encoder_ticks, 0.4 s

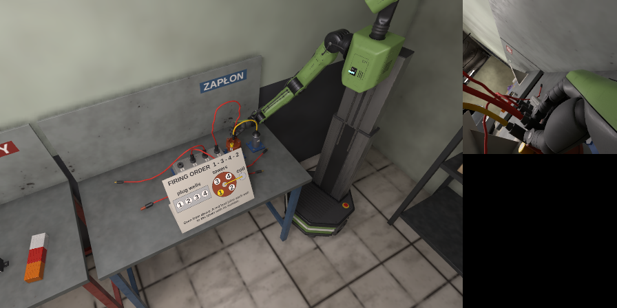R joints 7 24 40 38 112, 538 -390 143, 84 53 -7, 53 -85 -1, 7, tips 22 37 123, 23 59 125, 6 59 125, -10 44 55. Torso joints 937. Base. Camera 1348 534 1348, -43 -51 -75, -76 65 -1
2125,2325,2503,2484,3325,7,22,37,123,23,59,125,6,59,125,-10,44,55,937,0,0,2048

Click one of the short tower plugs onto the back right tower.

2119,2324,2506,2479,3323,0,21,41,122,22,57,124,6,57,124,-10,43,56,937,0,0,2048
